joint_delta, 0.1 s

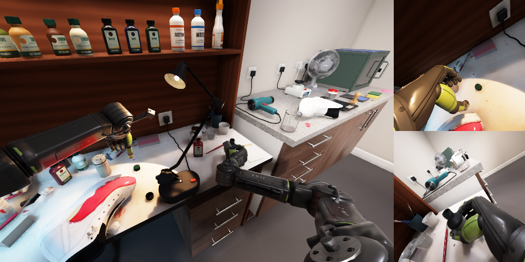R joints 26 57 -44 108 -18 -96 172, 518 -472 66, 90 -32 -31, -33 -94 2, 41, tips 15 16 125, 21 71 125, 3 73 125, -12 70 122, -28 68 109. L joints 98 2 -94 61 -117 77 -108, 633 -25 145, 0 1 -100, -98 -18 0, 53, tips 15 -13 124, 21 -80 125, 4 -81 125, -13 -81 121, -28 -83 109. Torso joints 288. Camera 101 -46 528, 74 -41 -54, -48 -88 0

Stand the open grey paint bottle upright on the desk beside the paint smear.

R492494509497494504496485t500516497i500493499m500494498r500497499l500499500 L500500500500500500500501t500500500i500500500m500499500r500500500l500501500
